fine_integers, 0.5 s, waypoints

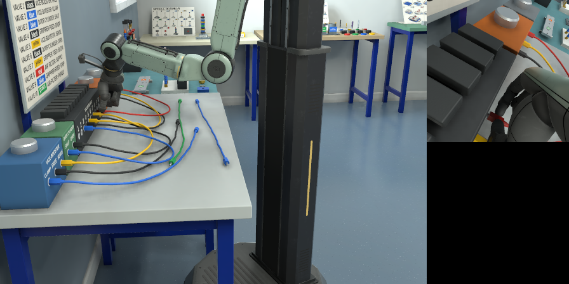R 449 -324 898, 28 12 -95, -36 -91 -22, 0, tips 21 41 129, 25 67 131, 8 54 75, -14 52 67. Base. Camera 803 1235 1357, -42 -84 -35, -89 46 -1
44862,-32398,89787,-28863,5814,-3785,10,2144,4139,12891,2507,6740,13126,850,5379,7544,-1416,5226,6710,0,0,0

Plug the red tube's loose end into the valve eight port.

45101,-32471,89780,-28859,5808,-3785,542,2097,3617,12884,2347,7146,13124,847,5376,7554,-1457,5206,6685,6,0,3
